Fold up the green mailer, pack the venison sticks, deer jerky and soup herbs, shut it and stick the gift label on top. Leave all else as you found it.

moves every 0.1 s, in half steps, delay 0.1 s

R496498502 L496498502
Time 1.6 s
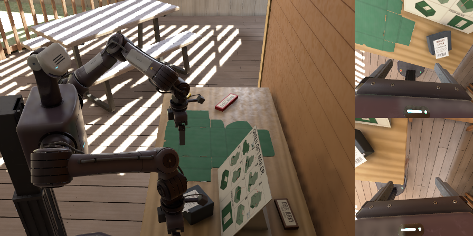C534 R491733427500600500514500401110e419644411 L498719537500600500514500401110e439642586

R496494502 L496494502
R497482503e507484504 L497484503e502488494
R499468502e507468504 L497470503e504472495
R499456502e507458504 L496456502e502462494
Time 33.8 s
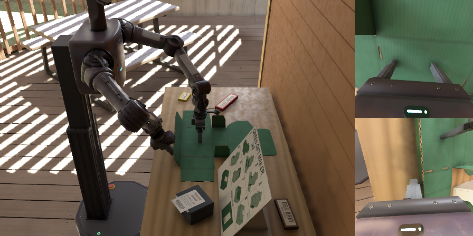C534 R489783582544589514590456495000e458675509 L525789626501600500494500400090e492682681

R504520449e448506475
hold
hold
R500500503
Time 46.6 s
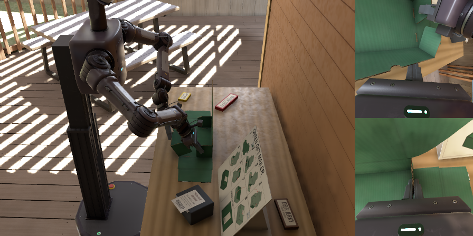C534 R525780585555583496492500400003e463688519 L487776605522574436472442423000e476692719

R497504500499500492500 L531494500
R499504502499500483500 L531498500
R500502500497500479500 L518498500
R499500502497498479500
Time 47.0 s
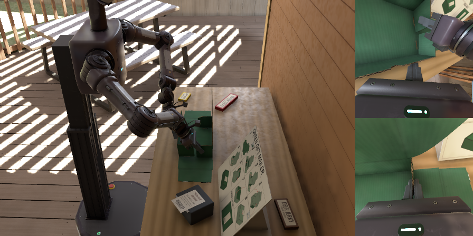C534 R526780585562578495492500400002e463688519 L494775605522574436473442423000e478691719

R497500500499498486500 L500498500
hold
hold
hold
R500498500499500486500e523486516
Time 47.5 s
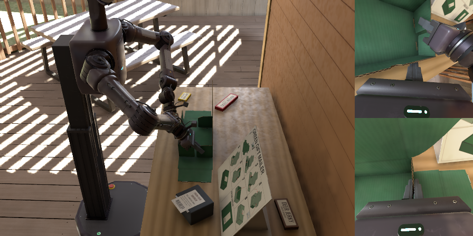C534 R526780585568573494492500400003e464687519 L494775605522574436473442423000e478690719

R504496498498502472500
R503498497498502477500
R500504497 L498500509
L488506545506500502500e491484526
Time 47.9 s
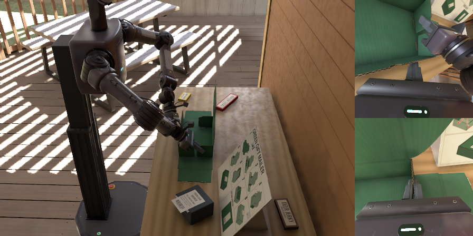C534 R527779584576565493491500400003e469684523 L494775605522574436473442423000e478690719

L479512584512500507500e480470549
L488516608521498512500e479462550
L503520615528496516500e486458538
L510522616531496519500e492460528
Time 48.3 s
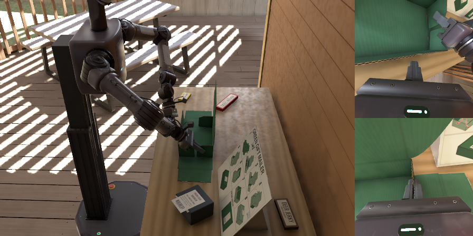C534 R527779584576565493491500400003e469684523 L492777621519580443476448418000e474685727

L512520617533494520500e496466517
L512518617536494520500e498470514
L511518614534494518500e502474507
L520516603530496517500e507482498
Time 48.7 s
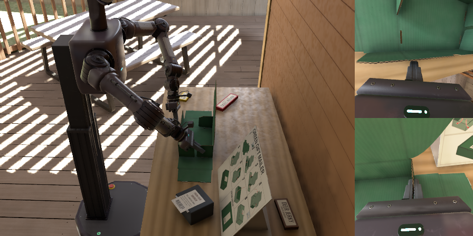C534 R527779584576565493491500400003e469684523 L494781646508593465486466407000e472677733

L532512587526496516500e515486489
L537506555516498509500e520488483
L540504521e517498483
L542502496e521506476
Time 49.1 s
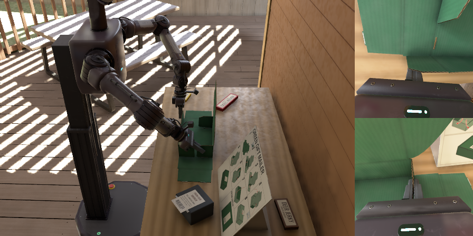C534 R527779584576565493491500400003e469683523 L501784665499598482491482402000e474673732

L542498481e527504468
R497508500 L540496468
L533498460
L523500454
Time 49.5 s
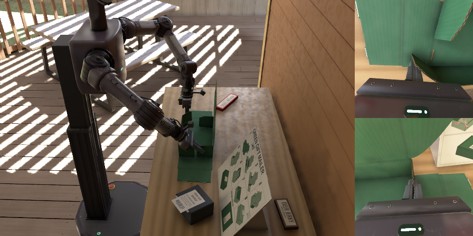C534 R527779584576564493490500400003e469684523 L510784662499598483491483402000e478674727

L517500452
L525498448
L532498446500500500500
L514498449
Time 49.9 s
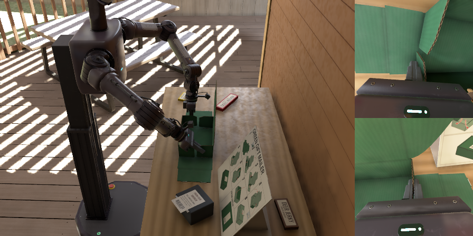C534 R527779584576564493491500400003e469684523 L515784651499598483491483402000e484676718

L489498454e514504468
L471500460e509504476
L463500466
L458500475
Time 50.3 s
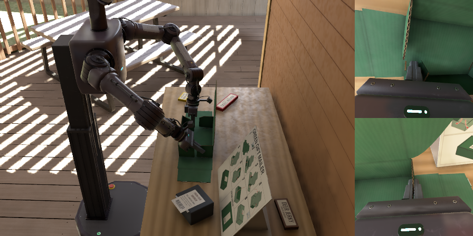C534 R527779584576564493490500400003e469683523 L515784641499599483491483402000e487677710

L460498482
L466498490
L471498497
L482500500
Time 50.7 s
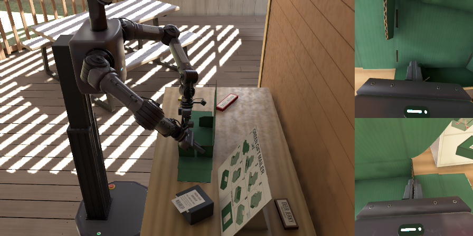C534 R527779584576564493490500400003e469683523 L507784637499598483491483402000e487679710

L496500502
L520502507
L544500513
L555498528e505488497
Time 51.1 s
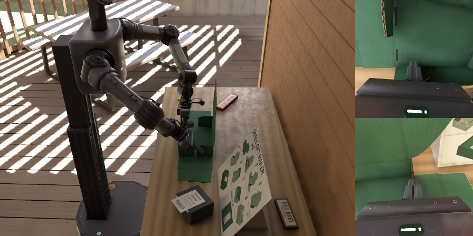C534 R527779585576564493491500400003e469683523 L507784637499598483491483402000e487679711

L551498545e501484508
L530498570e489488532
L509498591501500498540e476486553
L507490603508500499540e477480549
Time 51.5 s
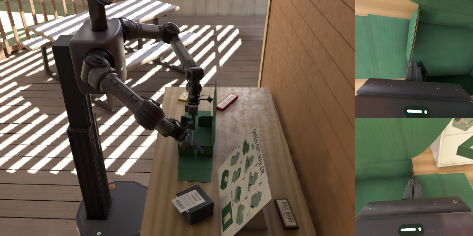C534 R527779585576564493491500400003e469683523 L517784647498598483491483402000e486676714

L516482605517500499540e486474532
L523480603520500498540e489472525
L523480603517498499534e487478525
L523486603514498499500e482482527
